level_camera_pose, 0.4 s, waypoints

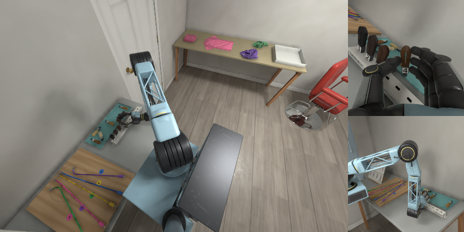R -455 882 566, -99 10 -9, -13 -43 89, 20, tips 0 -23 176, 30 19 178, 0 20 178, -30 20 178. Base. Camera 968, 0 82 57, 100 0 0
R386721391401510491487457589020t500500500i500500500m500500500r500500500 B500500500

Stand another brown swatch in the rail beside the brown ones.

R391719388402499521521487597006t500505498i500497499m500497499r500499499
